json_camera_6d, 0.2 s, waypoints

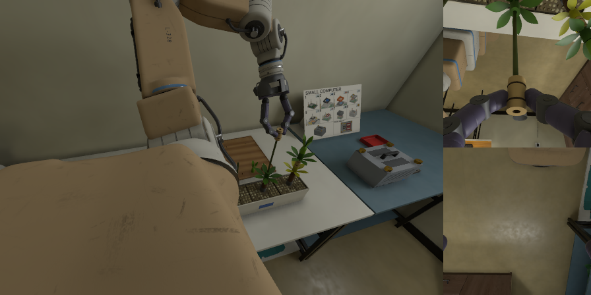R 380 353 59, 0 76 65, -23 -63 74, 126, tips 0 -74 146, 0 74 147. L 162 -46 449, 21 95 22, 91 -28 32, 11, tips 0 13 145, 0 -14 146. Base. Head 77 40. Camera 614, 0 -76 -65
{"right": {"position": [0.380, 0.353, 0.059], "rotation": [-0.974, 0.148, -0.172, -0.227, -0.632, 0.741], "gripper": 0.126, "thumb": [0.000, -0.074, 0.146], "index": [0.000, 0.074, 0.147]}, "left": {"position": [0.162, -0.046, 0.449], "rotation": [-0.366, -0.131, 0.922, 0.906, -0.275, 0.320], "gripper": 0.011, "thumb": [0.000, 0.013, 0.145], "index": [0.000, -0.014, 0.146]}, "base": [0.000, 0.000, 0.000], "head": [1.342, 0.706]}

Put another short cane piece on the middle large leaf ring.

{"right": {"position": [0.380, 0.353, 0.059], "rotation": [-0.974, 0.148, -0.172, -0.227, -0.632, 0.741], "gripper": 0.126, "thumb": [0.000, -0.074, 0.146], "index": [0.000, 0.074, 0.147]}, "left": {"position": [0.162, -0.039, 0.455], "rotation": [-0.366, -0.131, 0.921, 0.906, -0.275, 0.320], "gripper": 0.000, "thumb": [0.000, 0.000, 0.139], "index": [0.000, 0.006, 0.137]}, "base": [0.000, 0.000, 0.000], "head": [1.340, 0.706]}
